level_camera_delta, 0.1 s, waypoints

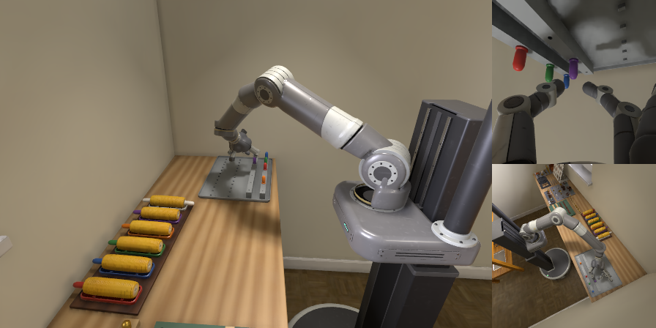R 29 560 1294, 43 68 59, -80 0 59, 27, tips 0 -27 176, 30 122 160, 0 24 178, -30 122 159. Base. Camera 660, 0 43 90, 100 -1 0

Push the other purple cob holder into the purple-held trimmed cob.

R501503502500501502499t500500500i500503497m500500500r500503497 B500500501
